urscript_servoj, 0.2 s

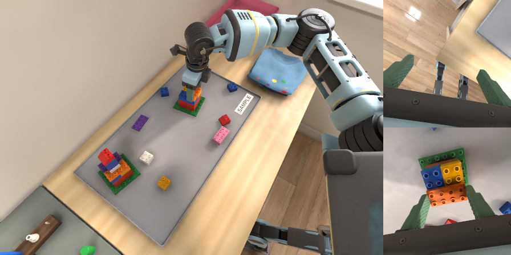R joints 132 72 -101 98 -88 88 -144, 498 -449 866, 1 -1 -100, -17 -98 0, 63. L joints 144 37 -84 115 -66 99 -99, 414 134 1025, 0 0 -100, 0 -100 0, 110. Torso joints 330. Base. Camera 415 27 1431, 9 -50 -86, -97 -24 4
servoj([2.3117, 1.2491, -1.7645, 1.7158, -1.5272, 1.5306, -2.5068]) # right
rq_move(110) # right
servoj([2.5077, 0.6376, -1.4648, 1.9998, -1.1547, 1.7358, -1.7280]) # left
rq_move(0) # left
set_torso([0.330])
set_base([0.000, 0.000, 0.0000])

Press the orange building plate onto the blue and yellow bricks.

servoj([2.2904, 1.2454, -1.7756, 1.7104, -1.5347, 1.5073, -2.5143]) # right
rq_move(133) # right
servoj([2.5074, 0.6330, -1.4657, 1.9931, -1.1554, 1.7371, -1.7301]) # left
set_base([0.000, 0.000, 0.0001])
